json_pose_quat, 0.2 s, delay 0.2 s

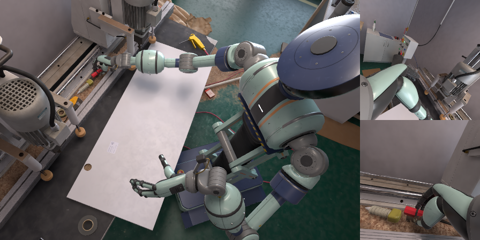R 642 -636 45, 46 1 -89, 47 -85 23, 16, tips 15 30 124, 23 61 125, 6 61 125, -10 44 55. L 565 93 440, 37 -78 -50, -89 -44 4, 96, tips 15 12 123, 21 -106 124, 4 -106 125, -13 -107 122. Camera 642 314 1238, -26 -40 -88, -94 32 13
{"right": {"position": [0.642, -0.636, 0.045], "rotation": [0.059, 0.934, 0.266, 0.232], "gripper": 0.016, "thumb": [0.015, 0.030, 0.124], "index": [0.023, 0.061, 0.125], "middle": [0.006, 0.061, 0.125], "ring": [-0.010, 0.044, 0.055]}, "left": {"position": [0.565, 0.093, 0.440], "rotation": [0.276, 0.742, -0.449, 0.415], "gripper": 0.096, "thumb": [0.015, 0.012, 0.123], "index": [0.021, -0.106, 0.124], "middle": [0.004, -0.106, 0.125], "ring": [-0.013, -0.107, 0.122]}}

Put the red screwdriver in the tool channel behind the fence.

{"right": {"position": [0.643, -0.637, 0.020], "rotation": [0.060, 0.934, 0.266, 0.232], "gripper": 0.001, "thumb": [0.017, 0.048, 0.118], "index": [0.022, 0.052, 0.122], "middle": [0.005, 0.052, 0.121], "ring": [-0.010, 0.043, 0.056]}}
